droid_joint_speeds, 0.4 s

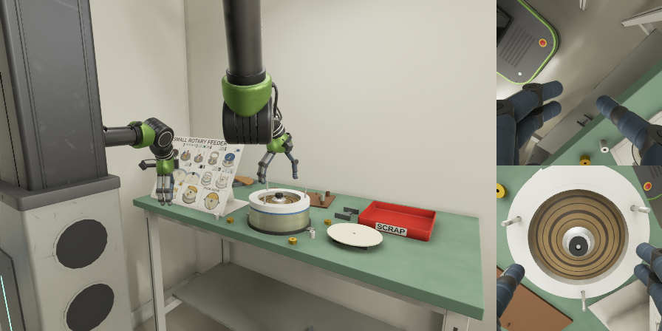R joints -30 19 79 -35 -78 -118, 580 -5 164, 0 0 -100, -86 51 0, 112, tips 0 -65 145, 12 64 147, -12 64 147. L joints 4 -29 118 -25 -56 -140, 330 275 103, 0 0 -100, 81 59 0, 34, tips 0 26 145, 12 -25 147, -12 -25 147. Torso joints 826. Base. Camera -277 -501 409, 79 58 -20, 59 -81 -1

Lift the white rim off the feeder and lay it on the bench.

[0.00, 0.00, -0.08, -0.01, 0.07, 0.05, 0.18, 0.000, 0.008, 0.001, 0.000, -0.004, 0.000, 0.000, -0.001, 0.000, 0.00, 0.00, 0.00, 0.00, 0.00, 0.00, 0.73, 0.000, 0.000, 0.000, 0.000, 0.000, 0.000, 0.000, 0.000, 0.000, 0.000, 0.000, 0.000, 0.000]
